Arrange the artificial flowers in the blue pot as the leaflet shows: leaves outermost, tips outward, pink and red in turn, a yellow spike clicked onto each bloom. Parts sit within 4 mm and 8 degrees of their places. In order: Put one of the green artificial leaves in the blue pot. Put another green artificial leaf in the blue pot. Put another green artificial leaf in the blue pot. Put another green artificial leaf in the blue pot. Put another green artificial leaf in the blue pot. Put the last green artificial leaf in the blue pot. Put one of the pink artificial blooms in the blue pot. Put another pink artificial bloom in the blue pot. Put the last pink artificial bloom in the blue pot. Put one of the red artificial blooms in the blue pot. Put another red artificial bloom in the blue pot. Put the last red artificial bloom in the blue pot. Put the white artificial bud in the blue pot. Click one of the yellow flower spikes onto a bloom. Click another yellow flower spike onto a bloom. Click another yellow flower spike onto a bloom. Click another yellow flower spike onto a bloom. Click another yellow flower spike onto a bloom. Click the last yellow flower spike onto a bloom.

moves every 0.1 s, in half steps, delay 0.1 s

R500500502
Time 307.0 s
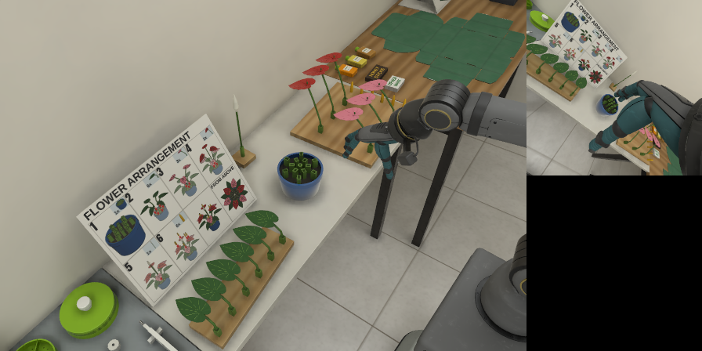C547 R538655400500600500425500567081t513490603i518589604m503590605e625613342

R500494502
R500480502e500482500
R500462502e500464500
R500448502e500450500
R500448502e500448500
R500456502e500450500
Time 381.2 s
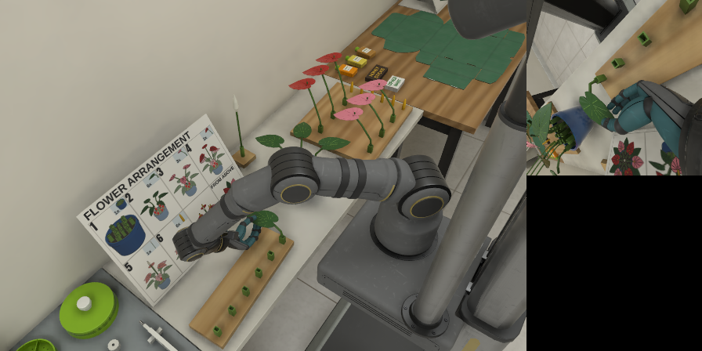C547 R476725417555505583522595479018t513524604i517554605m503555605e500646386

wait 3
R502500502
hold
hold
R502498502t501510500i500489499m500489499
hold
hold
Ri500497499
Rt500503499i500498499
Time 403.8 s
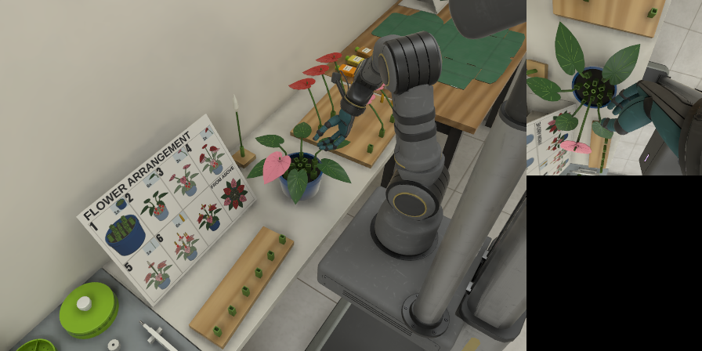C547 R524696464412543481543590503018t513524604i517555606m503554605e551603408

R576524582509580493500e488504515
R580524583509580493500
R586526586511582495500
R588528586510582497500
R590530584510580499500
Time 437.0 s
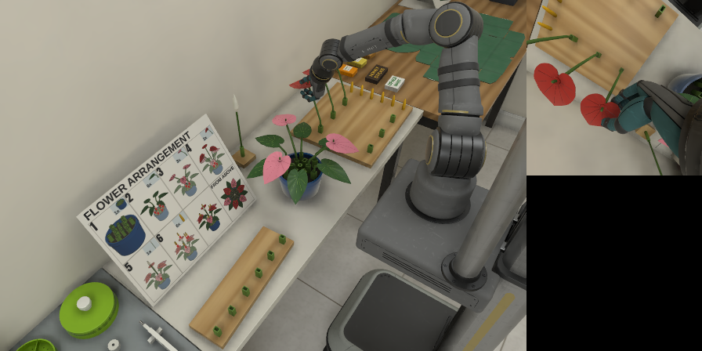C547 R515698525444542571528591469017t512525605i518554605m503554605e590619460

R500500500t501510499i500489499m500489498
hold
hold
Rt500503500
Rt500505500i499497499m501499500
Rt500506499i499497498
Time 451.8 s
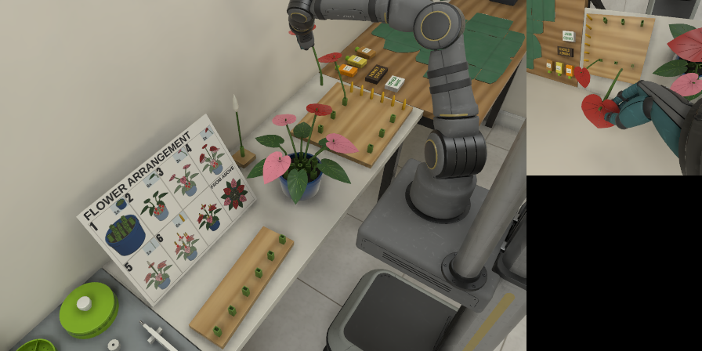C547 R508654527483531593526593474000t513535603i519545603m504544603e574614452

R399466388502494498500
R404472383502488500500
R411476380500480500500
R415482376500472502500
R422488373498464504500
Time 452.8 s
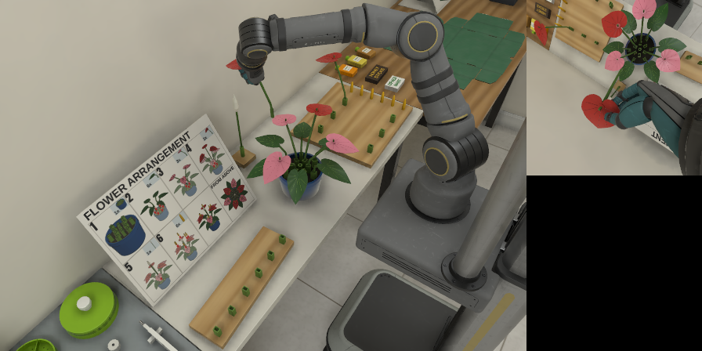C547 R474647477450531581532593484000t513535603i519545603m504544603e564611442

R536570438496470503500
R557584463496484501500
R567592480e552476460
R566590490
R555580495
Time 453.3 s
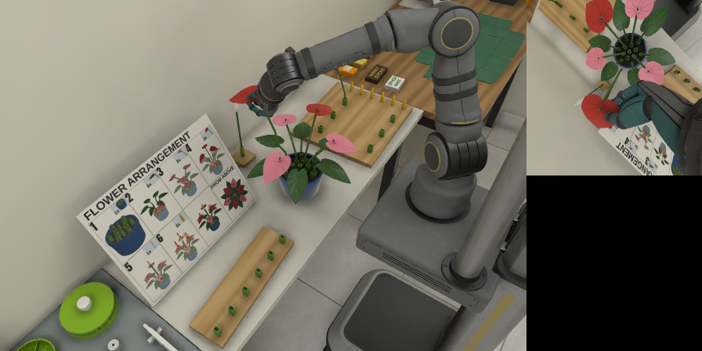C547 R480662463433530568532594489000t513535603i519545603m504544603e577604434

R540564499
R524540501
hold
hold
hold
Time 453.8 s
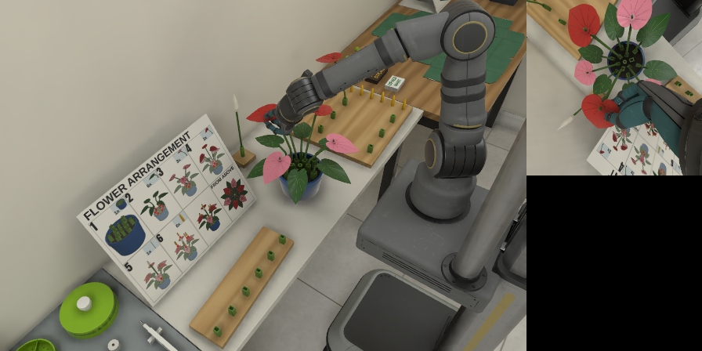C547 R488674462433531568532594489000t513535603i519545603m504544603e580603430

hold
hold
R500508502496494498500
R498516504494492497500
R499520504
R499516504498496500500
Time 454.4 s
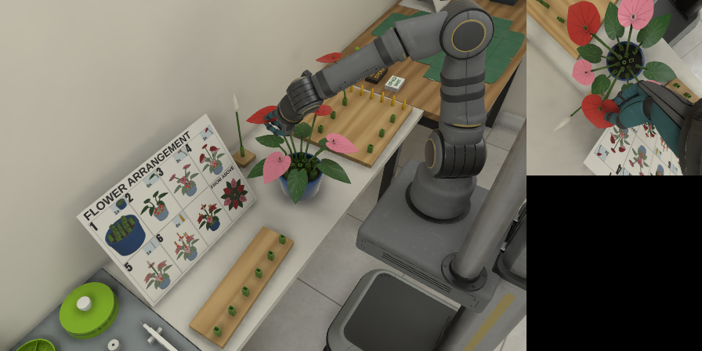C547 R488676462431533565534593487000t513535603i519545603m504544603e580603432

R500512502
R500510502
R500510502
R500510502
hold
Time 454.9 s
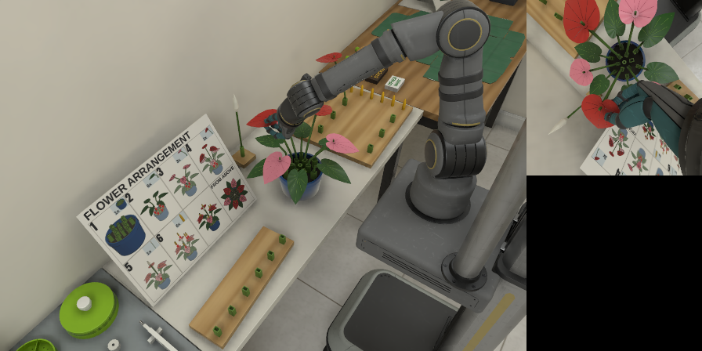C547 R488679462431533564534593488000t513535603i519545603m504544603e579603433

hold
hold
hold
R498512502
R498524502498500498500
R496532501
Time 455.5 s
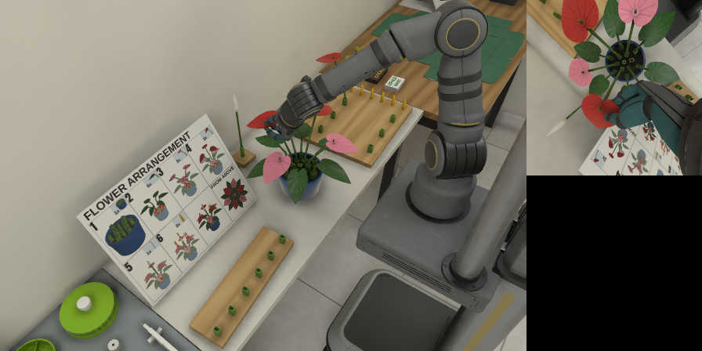C547 R488680462431533564534593488000t513535603i519545603m504545603e579604434

R496530501499500496500
R498520502
hold
R500502502
hold
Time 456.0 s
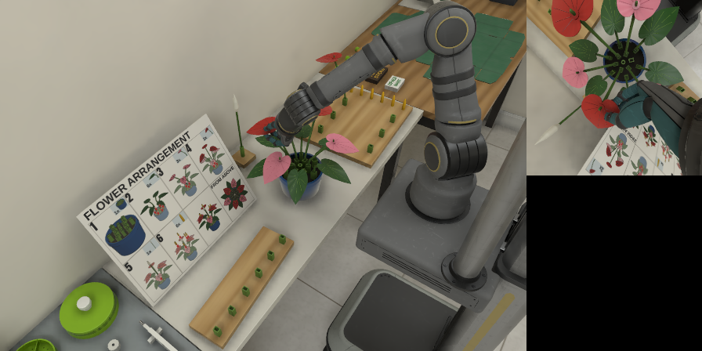C547 R487685462431535564535593487000t513535603i519545603m504545603e575606438

R500500502
hold
hold
hold
R502500502
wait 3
Rt499500500i499499500m500499500
R500500498t500501500i500500501m500499500
R501496480t500499500i500501500m500501500
R501492458t500499500i501502500m500502500
R504484440t500498499i500502499m500503499
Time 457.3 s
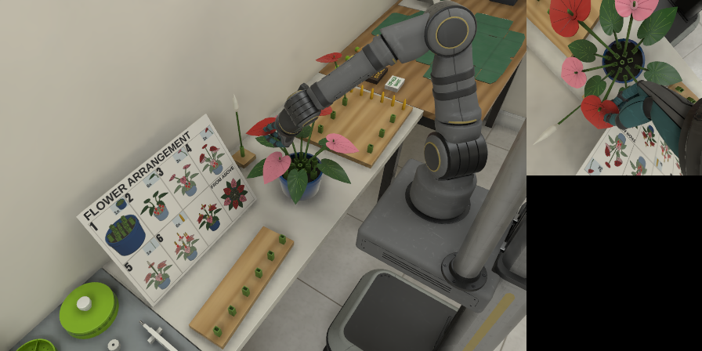C547 R487685460431535564536593487000t513533604i519546604m503545604e575606437

R504478434t500498500i500503500m500503500
R503468442t500494501i500507501m500506501
R502462456500500502500t500493500i500507501m500506501
R502456484499500504500t500494500i499504501m500505501e522488467
R501454508501502506500t500496500i499502501
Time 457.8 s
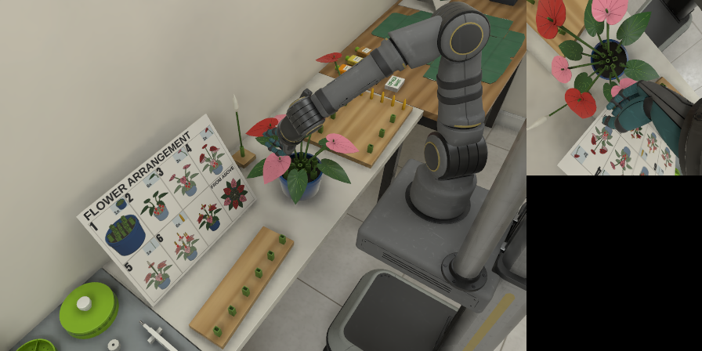C547 R488678448431534564534593487015t512526604i519554605m503553604e578602428

R500458532502502512500
R496464548502504518500
R495466568503504527500
R495466584506506533500
R497468602507504539500
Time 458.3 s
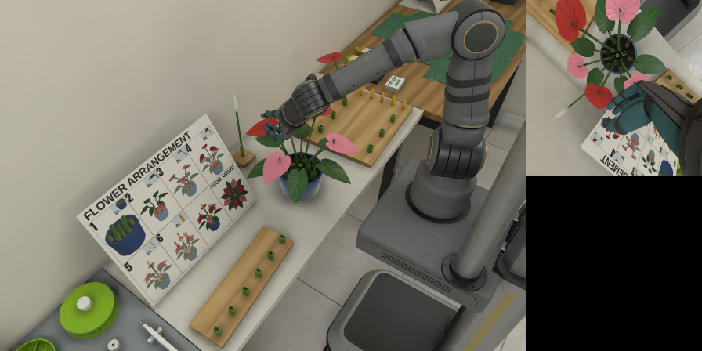C547 R487670459429523566520597488018t512524604i518554606m503554605e585602430

R500470613509504541500
R508476612509502539500
R513482603510500534500
R519490587509498525500e511498489
R521496575508496519500e508500497
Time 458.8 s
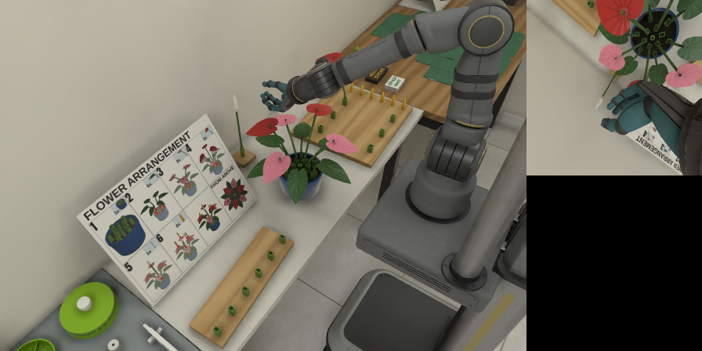C547 R488664479427500568495600494018t512524604i518554606m503554605e590602432

R524498566506496515500e516506514
R524500562505496511500e527514538
R530502566505496509500e541522558
R535504573503494506500
R547510591503492504500
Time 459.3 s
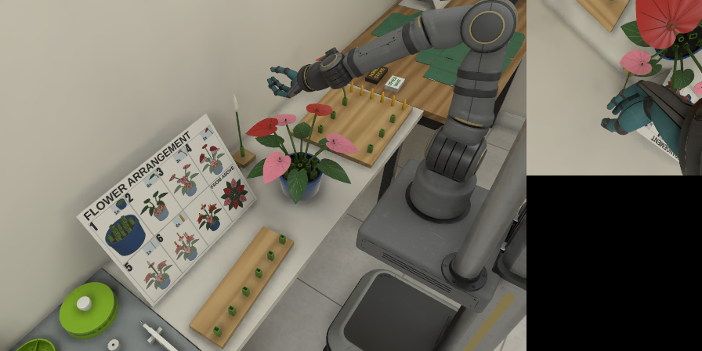C547 R493663494425490566485599498018t512524604i518554606m503554605e594604436

R561514605502490500500
R572520612499488494500
R576524611496488487500
R574526596494490483500
R570524582492492481500
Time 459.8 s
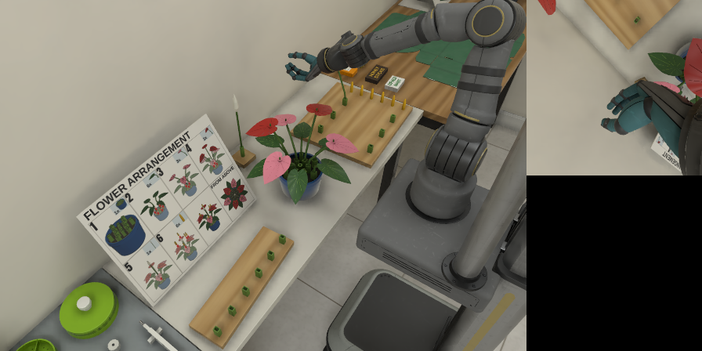C547 R508668518419495559490599495018t512524604i518554606m503554605e599608444

R568524569490494481500
R568524563489496478500
R577532562485498474500
R587540564482498469500
R596548569478500467500e492524543
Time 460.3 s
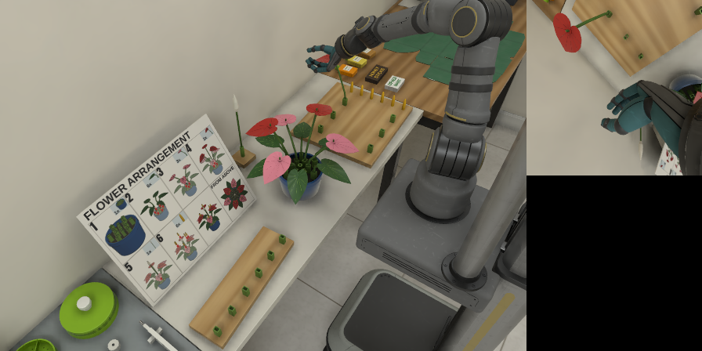C547 R524675532418514555507599486018t512524604i518554606m503554605e593608445

R600554571476502465500e495532554
R586556568478504465500e493538558
R567552557482504471500
R538536537488504480500
R518516518
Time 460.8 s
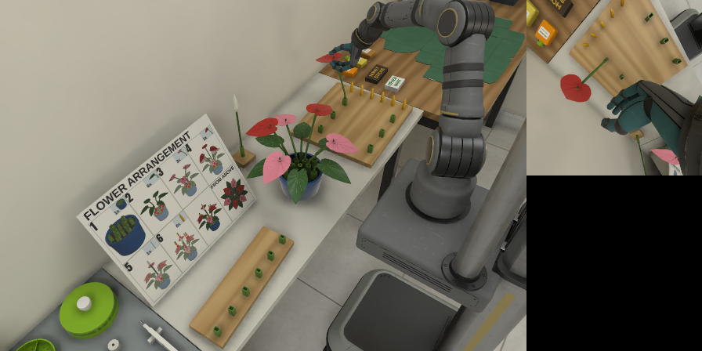C547 R541686544424538552527592472018t512524604i518554606m503554605e592614455

hold
R500500500
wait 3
R498498500
R496498499
hold
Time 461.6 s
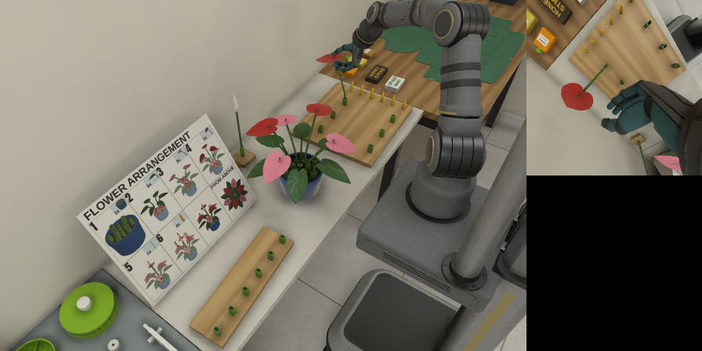C547 R542687545425541553529591471018t512524604i518554606m503554605e591616457

hold
hold
R500518516
R498534532498502498500
R496544546
R494542550
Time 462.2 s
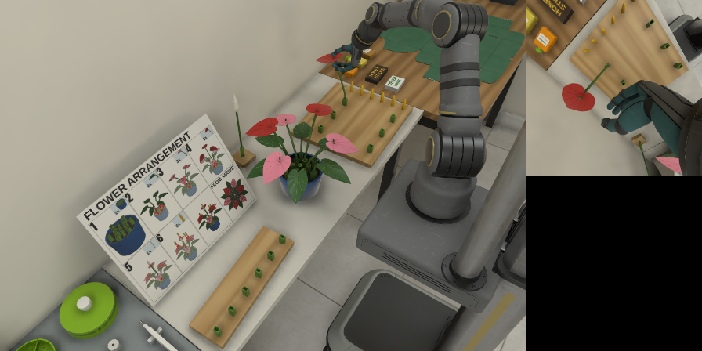C547 R541691548426542553530591470018t512524604i518554606m503554605e590620461

R494534550
R494528546
R496516532
R498508514
hold
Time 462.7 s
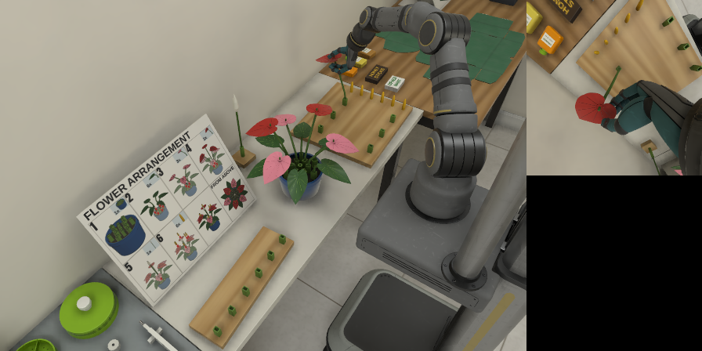C547 R540697558426542552530590470018t512524604i518554606m503554605e588628468

hold
hold
Rt501505501i500495500m500494501
Rt501510500i500489499m500490499
hold
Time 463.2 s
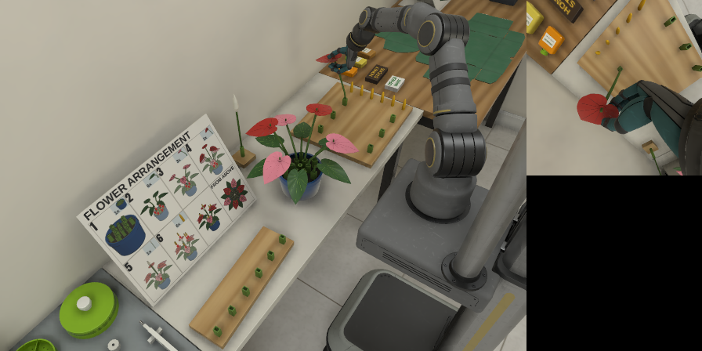C547 R540697558426542553530591470013t513526605i518552606m503551606e588627468

hold
Rt500503499
Rt500505499
Rt500507498i499498498
Rt500509498i499497498
Rt500510497i499496498m500499500
Rm500498500
Rt501510496i500495498m501497499
hold
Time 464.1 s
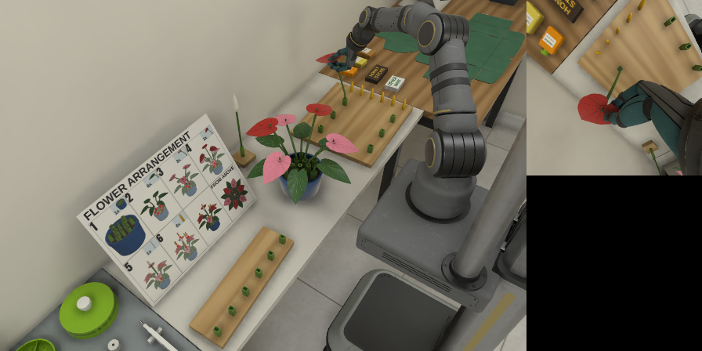C547 R540697558426542553530591470000t513534604i517544604m504544604e588627468

hold
R500480502
R500460502
R498438502t499500500i500499500m499499499
R498426498i500498500m498499499
R499408494502498500500i501497500m498498498
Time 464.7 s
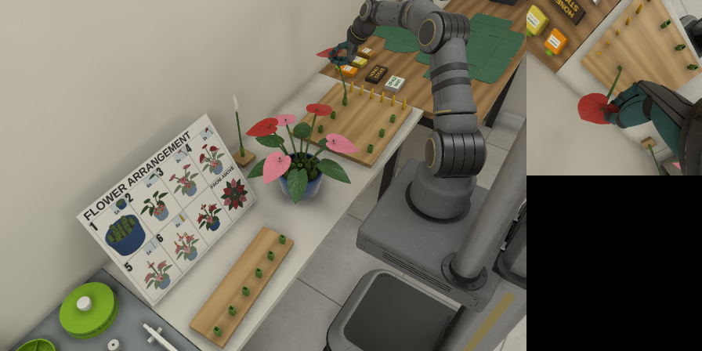C547 R540689558426542553530590470000t512533605i517545605m503544604e587625466

R500392486t500503498i500495499
R500386454506490499500t500505498i500494499m500498499
R500390419510482499500t501507497i499495498m502498499
R502402389514474498500
R502412373514468498500
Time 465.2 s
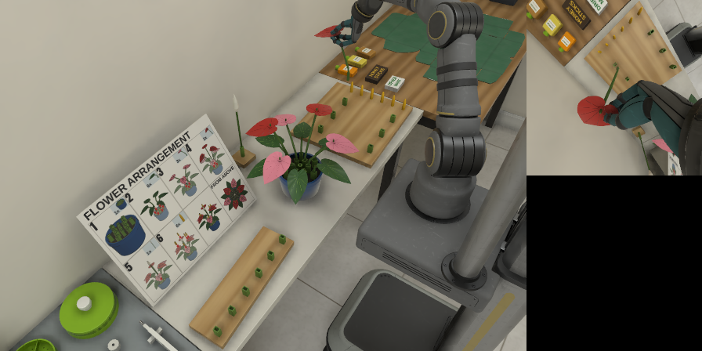C547 R540668549423540550532592476000t512533604i518543605m503544603e588616457

R499424365513462496500
R494434360511456493500
R488444357509450491500
R484452355507444491500
R480460354503438490500
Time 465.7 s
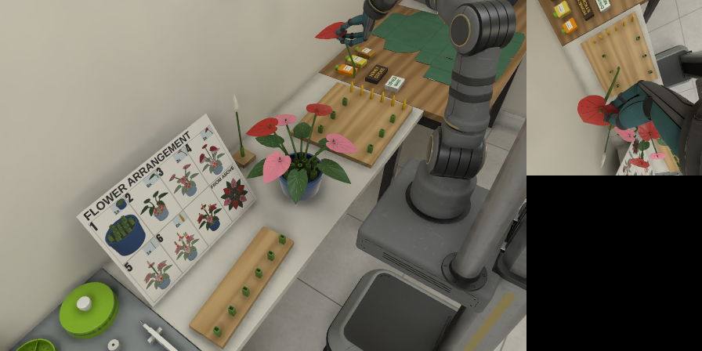C547 R539651515412540526541591498000t513533604i518543605m504544603e587601425

R478466354502434488500
R478470354500428488500e474500420
R480472354498422488500
R482476361496418487500
R483480367494414487500
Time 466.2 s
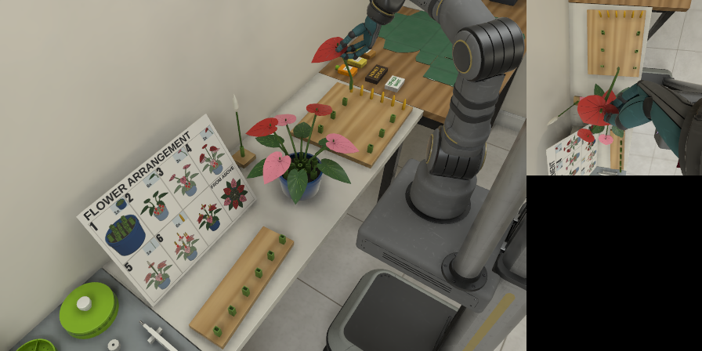C547 R535645486413547485544588519000t513533604i518543605m504544603e582601410

R484486375491412489500
R485490383489412489500
R485494395489414491500
R484498403487414490500
R483502413487414492500
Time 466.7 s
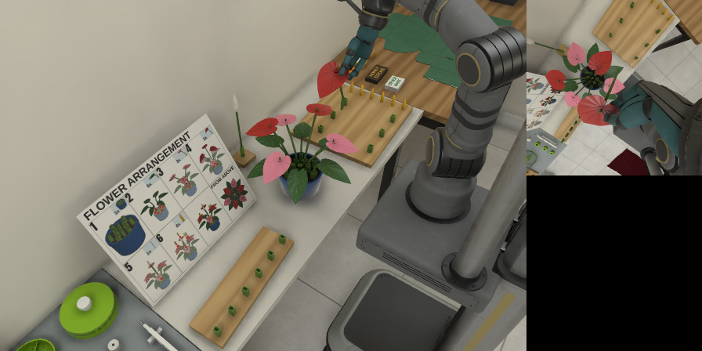C547 R533643456447551432531586541000t513533604i518543605m504544603e583601404

R480508421487416494500
R480512433489422494500
R479514445488430496500
R479516459490440497500
R480518469490448499500
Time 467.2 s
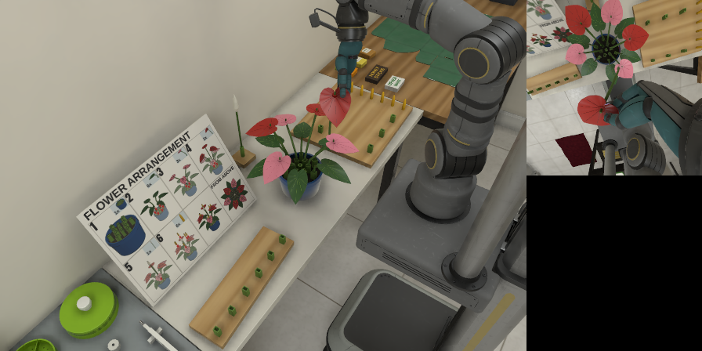C547 R530645441491546412511588545000t513533604i518543605m504544603e584601409

R481518477492454499500
R482522484494458499500
R477530489494460499500
R472542496494460499500
R466564516494468499500
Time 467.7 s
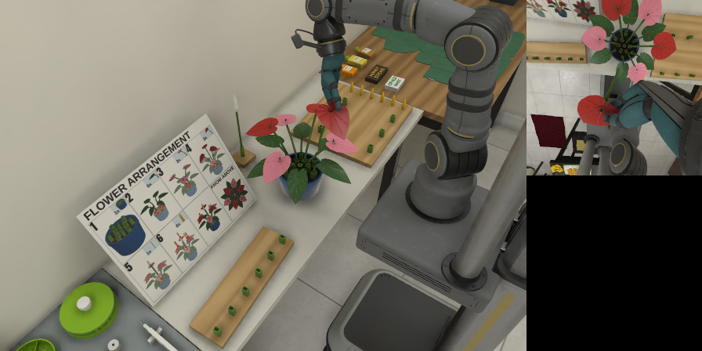C547 R526651437525541412496591541000t513533604i518543605m504544603e581601422

R461582535496476499500e475524602
R463592550
R471590555500494502500
R479576550
R486560543
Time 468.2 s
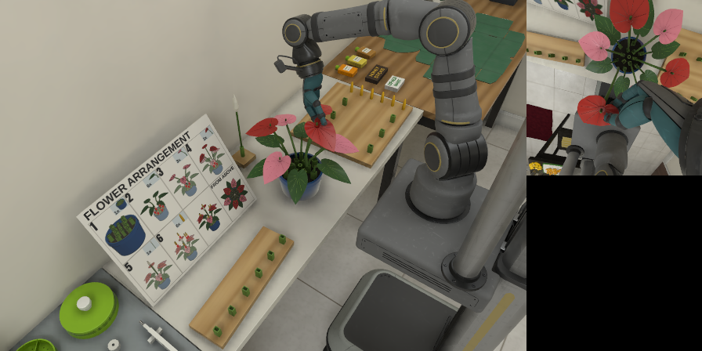C547 R520669446535539415492592539000t513533604i518543605m504544603e575607441

R492536527
R498518514
hold
hold
hold
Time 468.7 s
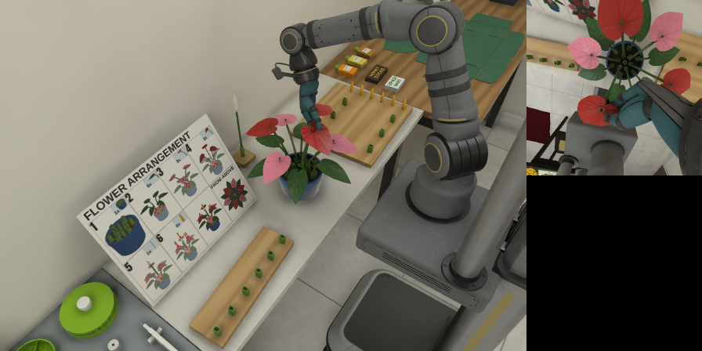C547 R519674449535539415492592539000t513533604i518543605m504544603e574609445

hold
hold
hold
R502498502
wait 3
R500504500500506500500
R500506500500512500500
R502510500500516500500
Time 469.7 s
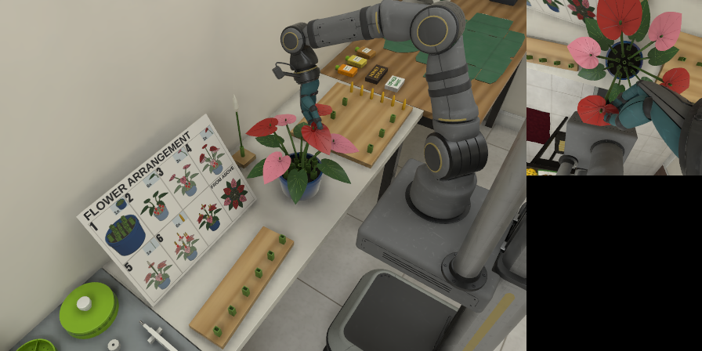C547 R519674449533539414492592539000t513533604i518543605m504544603e575609445

R502510500500518500500
R502510502
R502508502500508500500
R500508500
R500510500
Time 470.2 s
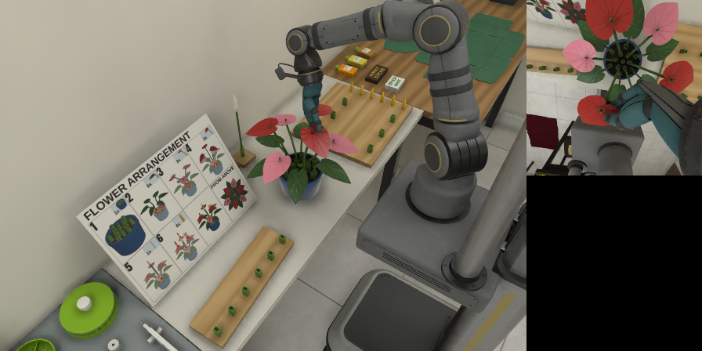C547 R519676449525539412496592540000t513533604i518543605m504544603e575608444

R500510500
R500510502
R500510502
R500510500
hold
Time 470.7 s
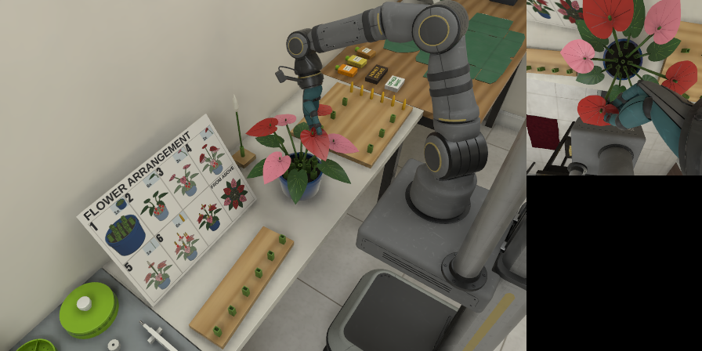C547 R519678449525539412496592540000t513533604i518543605m504544603e575609445

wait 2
R500500502
hold
R500502502
R502512500502500500500
R502524498
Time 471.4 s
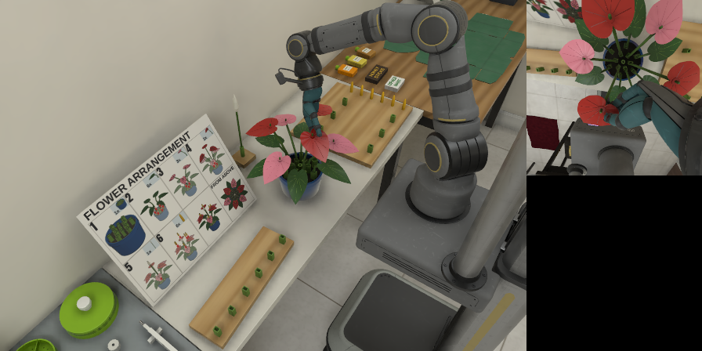C547 R519679449525540412496592540000t513533604i518543605m504544603e575609445

R502530496504500502500
R502530496
R502520496
hold
R500502500
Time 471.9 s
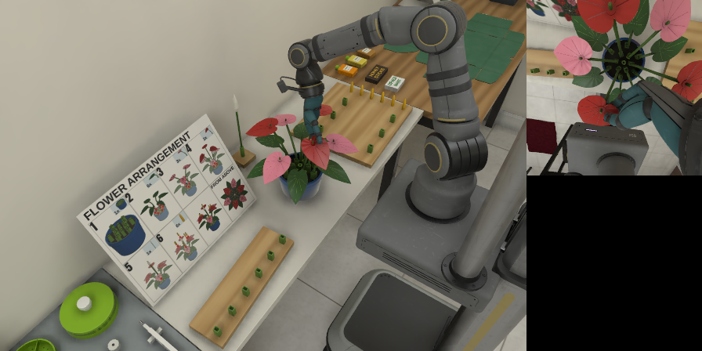C547 R519685448524541412495591541000t513533604i518543605m504544603e575609445

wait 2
Rt500501500i500501500m500500501
R504500501t500501500i500499500m500499500
R524500501t500499500i500501500m500501500
R546500504t500499500i500501500m500502500
R566496506t500498500i500502500m500503500
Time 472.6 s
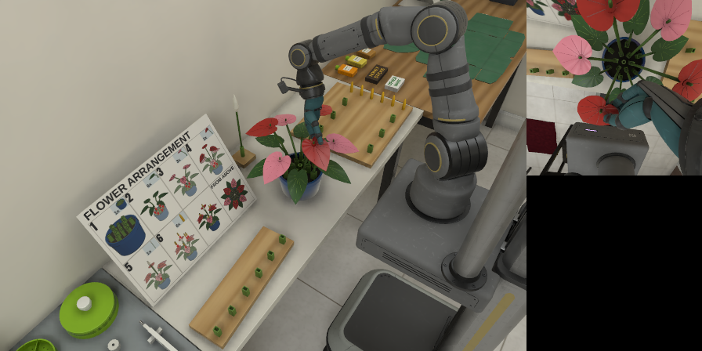C547 R521685448524541412495591541000t512532604i518544605m504545604e576608443

R574492507t500497500i500503500m500503500
R567484511t500494500i500509500m500506500
R557476515t500494500m500506501
R539462525m500505501
R522450533502498502500m500503501
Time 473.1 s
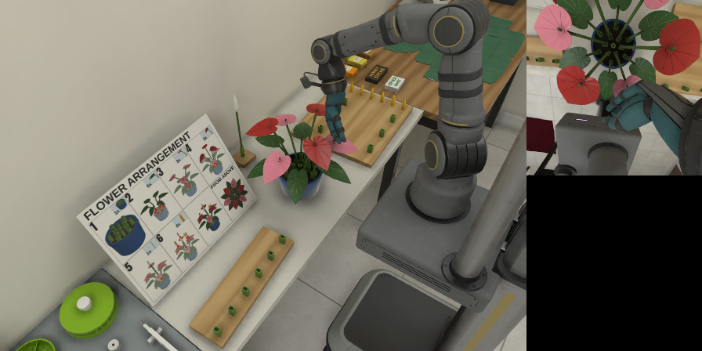C547 R534683450524542412495591542012t512527604i518552605m504551604e581604436

R495436542504494513500
R466430544511486526500m499502500
R431436548519480541500
R405448548528476548500m500501500
R384464554536474551500e493508521
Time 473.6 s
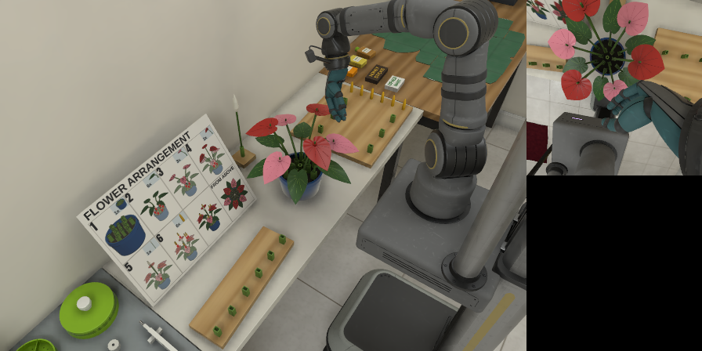C547 R532670458524550417481587546018t512525604i518554605m503555605e582603433

R375474559544476548500e488512531
R369482564549478545500
R369486566551480539500
R368490568554480533500
R368492568555482529500
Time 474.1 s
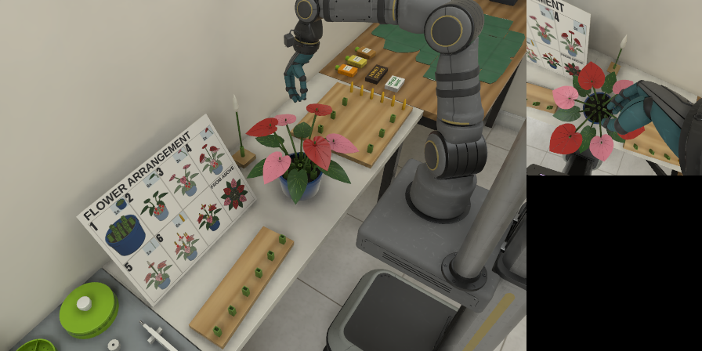C547 R503665473515582444444553563018t512524604i518554605m504555605e577607441

R368496570557482526500
R370500568555484523500
R376510567554484519500
R387518562550486517500
R409532551543488512500
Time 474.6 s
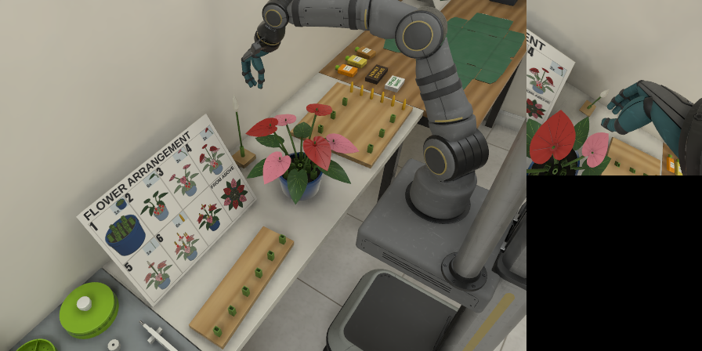C547 R476665489505598482429516569018t512524604i518554605m504555605e563615448

R431538537533492508500
R459532521
R481520510510498503500
hold
hold
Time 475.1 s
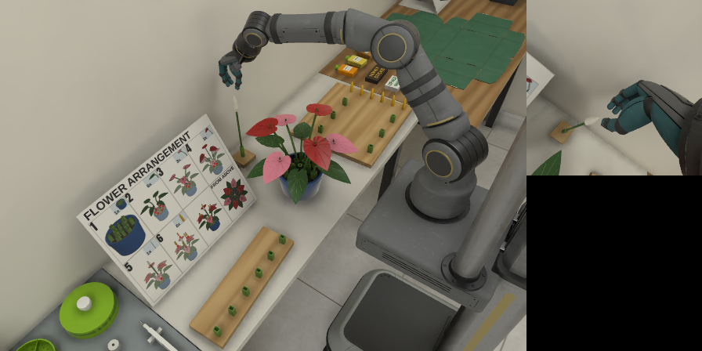C547 R464671496501600500426501567018t512524604i518554605m504555605e557619449

hold
hold
hold
R500518500t500495500i500504500m500504500
R500538500500500502500
R500556500
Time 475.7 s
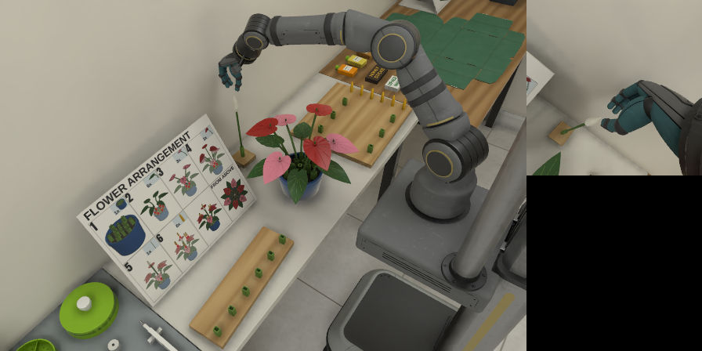C547 R464673496500600500425500567022t512522604i518556605m504557605e557619449

R500562500
R500558500
R500546498e497508508
R500528498e499506508
R500512500
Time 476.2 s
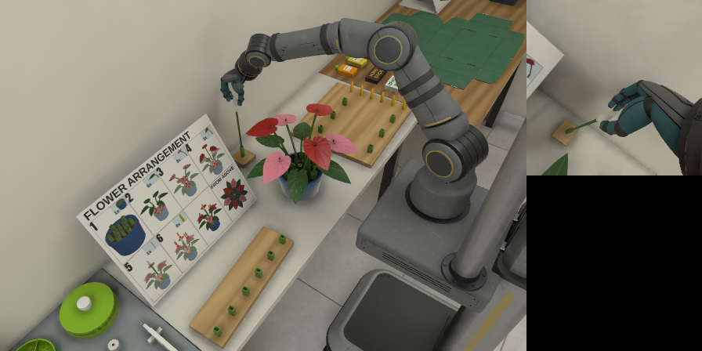C547 R464685496500600500426500567026t512520604i518558605m504559605e556621450

hold
hold
hold
Rt501511500i500490500m500489500
hold
Rt501509500i500491500
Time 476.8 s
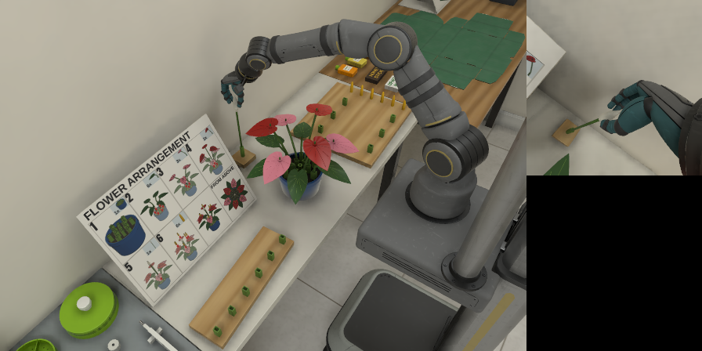C547 R463686496500600500425500567012t513527604i518552606m504551605e556621451

hold
Rt501505500i500496500m500496500
Rt501508499i500495499m499495499
Rt500511498i499493498m499494499
Rt500513497i499493497m500494498
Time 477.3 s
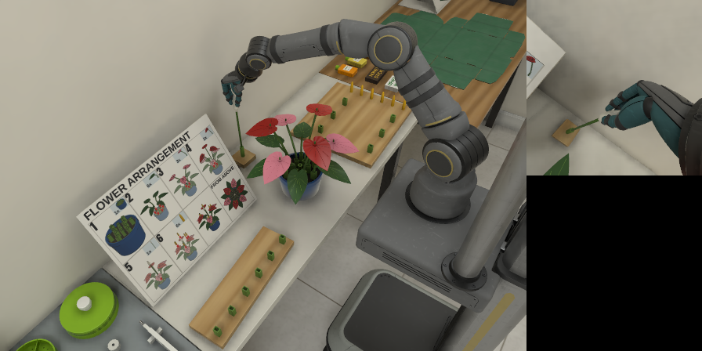C547 R463686496500600500425500567007t513529605i518548606m502548606e556621451

Rt500514495i499493496m501494497
Rt501515494m502494496
hold
hold
Rt498502499i500498501m500499499
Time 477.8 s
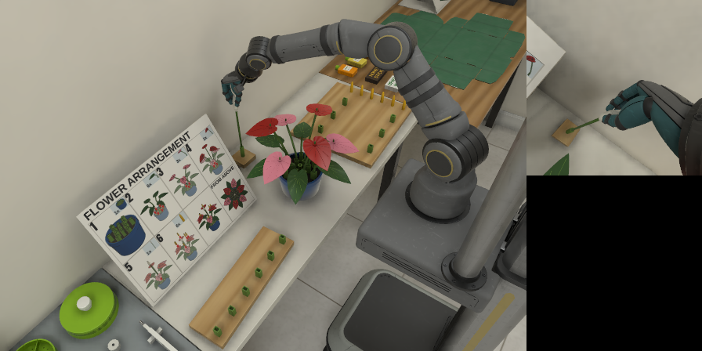C547 R464686496500600500426500567007t514530605i518549605m504549606e556621451

R502496500t498503499i500497501m500498499
R502480500i500495500m499497498
R502460500t498506498i500494499m500495498
R500444502t499509498i499494498m500494498
R500434502t500511497i499498498m501493498
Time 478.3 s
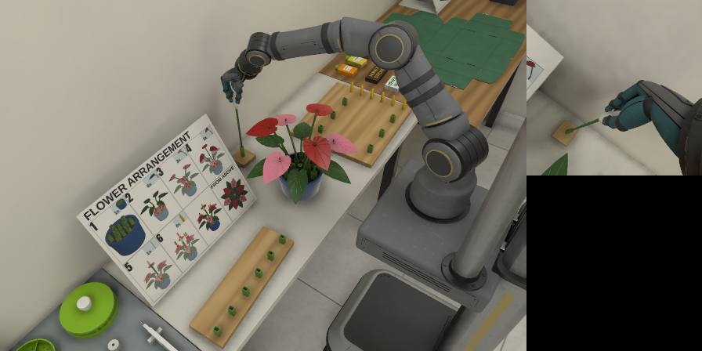C547 R464681495500600500426500567007t511528605i518547606m503549605e557620450

R500424502
R500412500502500500500
R502392498504498499500t500504499i500500499m501499499
R507376491507492495500t500506498i500499499m501498498
R525374475516480488500t501508497i500498499m501497497
